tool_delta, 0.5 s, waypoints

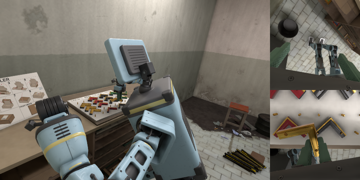R -73 520 1190, 1 100 0, 46 0 89, 15. L -220 444 484, 4 97 25, 18 -26 95, 110. Base. Camera 1486, 4 34 94, 99 -11 0

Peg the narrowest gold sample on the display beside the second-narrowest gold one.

R540371515499501452485 L500500500500500500500
